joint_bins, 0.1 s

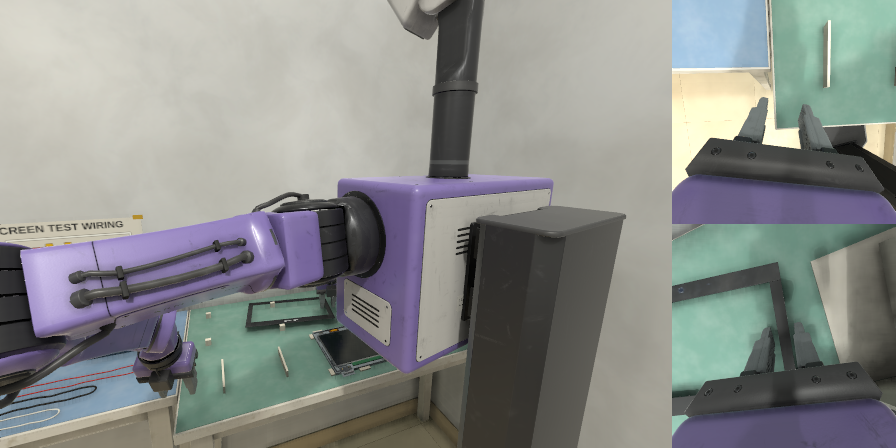R joints 60 21 98 72 17 87 52, 610 -109 25, 35 -13 -93, -34 -94 0, 30. L joints 79 107 67 128 57 42 -7, 364 400 75, 39 -16 -91, -38 -93 0, 44. Torso joints 819. Base. Camera -275 425 538, 82 -53 -21, -54 -84 1

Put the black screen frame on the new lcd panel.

128 128 128 128 128 128 128 23 128 128 128 128 128 128 128 120 128 128 128 128
